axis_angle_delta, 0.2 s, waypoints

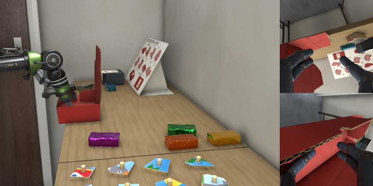R 465 -9 38, 24 67 -71, -18 74 64, 47, tips 0 -32 145, 12 32 147, -12 32 147. L 369 246 93, 81 -1 -59, 22 93 29, 58, tips 0 38 146, 12 -37 146, -12 -37 146. Base. Camera 526 -1176 394, 18 95 -26, 98 -19 0

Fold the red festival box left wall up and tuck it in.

right position: -0.7 0.0 -1.4; rotation: 0.20 0.98 0.00 2.1; gripper: 7.5; thumb: 0.0 -2.8 0.0; index: 0.0 0.0 0.0; middle: 0.0 0.0 0.0
left position: -0.3 1.9 -5.9; rotation: 0.70 -0.69 0.15 13.3; gripper: 5.9; thumb: 0.0 0.0 -0.1; index: 0.0 0.0 0.0; middle: 0.0 0.0 0.0
base: 0.0 0.0 0.0
